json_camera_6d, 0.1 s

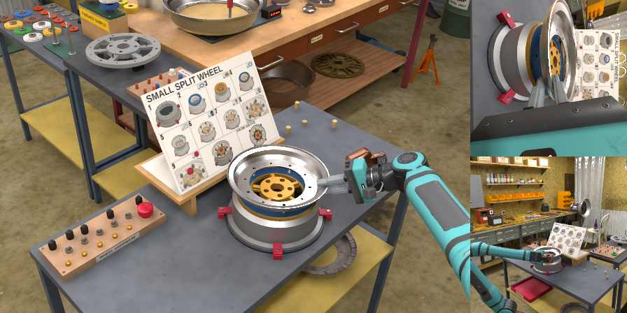R 232 79 1337, -87 18 45, -40 -80 -45, 18. Base. Camera 986, 2 -80 -60
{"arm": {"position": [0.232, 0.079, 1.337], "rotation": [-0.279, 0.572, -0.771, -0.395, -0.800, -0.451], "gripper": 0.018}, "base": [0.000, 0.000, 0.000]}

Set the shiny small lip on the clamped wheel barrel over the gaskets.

{"arm": {"position": [0.231, 0.081, 1.338], "rotation": [-0.280, 0.573, -0.771, -0.373, -0.804, -0.462], "gripper": 0.008}, "base": [0.000, 0.000, 0.000]}
